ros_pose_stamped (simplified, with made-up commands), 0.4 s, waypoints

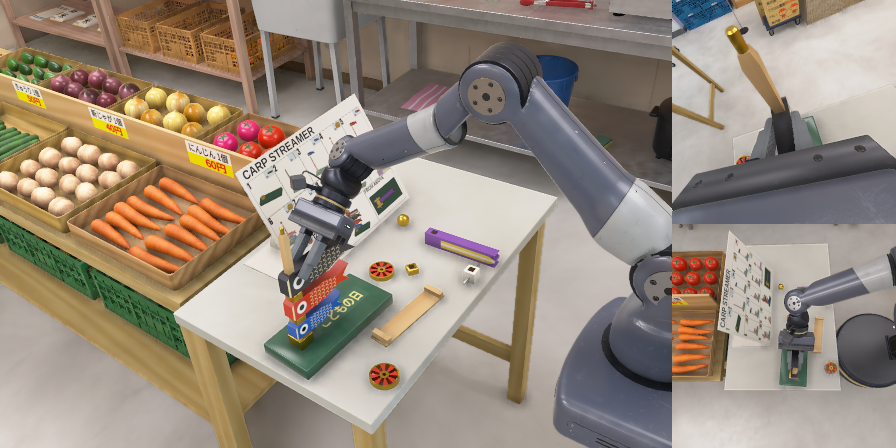R 630 192 194, 6 77 -64, 100 -8 -1, 23. Base. Camera -28 836 948, 53 -61 -59, -80 -60 -10
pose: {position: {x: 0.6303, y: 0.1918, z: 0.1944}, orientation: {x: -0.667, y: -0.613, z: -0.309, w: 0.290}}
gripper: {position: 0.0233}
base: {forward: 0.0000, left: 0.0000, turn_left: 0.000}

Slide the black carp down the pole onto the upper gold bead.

pose: {position: {x: 0.6298, y: 0.1915, z: 0.1941}, orientation: {x: -0.668, y: -0.613, z: -0.309, w: 0.287}}
gripper: {position: 0.0383}
base: {forward: -0.0005, left: 0.0004, turn_left: 0.000}
